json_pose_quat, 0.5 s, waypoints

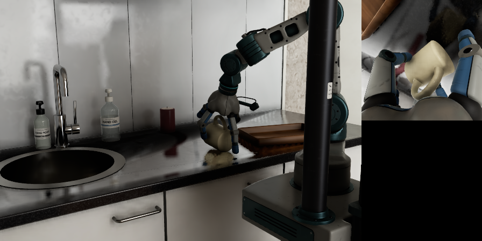R 482 28 954, 38 0 -93, 0 100 0, 72, tips 0 -44 158, 110 0 148, 0 47 158, -110 0 148. Camera -636 831 1286, 84 -50 -20, -51 -86 -2
{"arm": {"position": [0.482, 0.028, 0.954], "rotation": [0.191, 0.002, 0.982, -0.002], "gripper": 0.072, "thumb": [0.000, -0.044, 0.158], "index": [0.110, 0.000, 0.148], "middle": [0.000, 0.047, 0.158], "ring": [-0.110, 0.000, 0.148]}}

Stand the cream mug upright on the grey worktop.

{"arm": {"position": [0.474, 0.028, 0.967], "gripper": 0.057, "thumb": [0.000, -0.037, 0.155], "index": [0.111, 0.000, 0.148], "middle": [0.000, 0.035, 0.155], "ring": [-0.111, 0.000, 0.148]}}
